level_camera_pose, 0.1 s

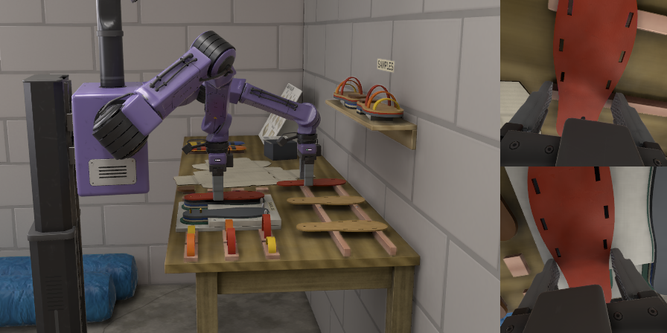R -96 466 1762, 0 100 0, 8 0 -100, 73. L 186 484 2009, 0 100 0, 8 0 -100, 83. Base. Camera 520, 0 21 98, 100 0 0
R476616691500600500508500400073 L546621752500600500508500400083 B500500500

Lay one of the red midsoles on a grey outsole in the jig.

R476619691500600500508500400068 L546622752500600500508500400083
